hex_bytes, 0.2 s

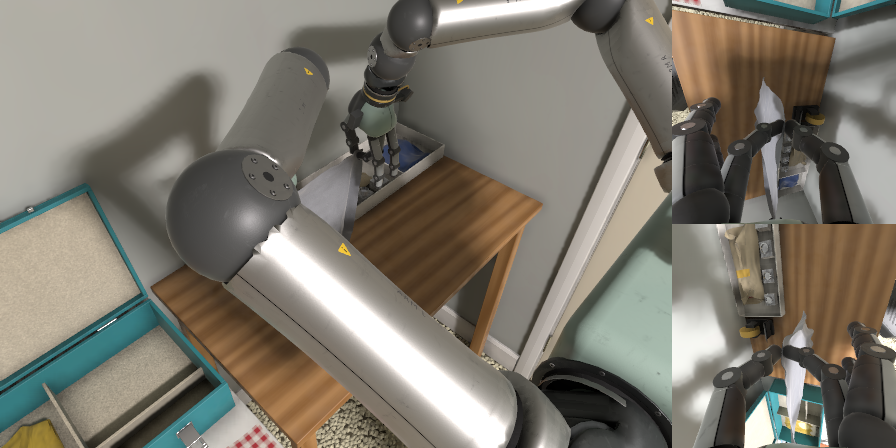R 31 563 795, -21 95 22, 67 31 -67, 0, tips 0 -11 144, 23 78 145, 0 6 144, -23 78 145. L -142 563 624, -21 95 22, -68 -31 67, 0, tips 0 9 146, 23 -77 145, 0 -5 148, -23 -87 141. Base. Camera 886, -2 69 72, 100 3 0

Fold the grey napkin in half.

800800800800800800FFF8008008008008008008008008008008008008058037FF800800800FFF800800800800800800800800800800800800800800800
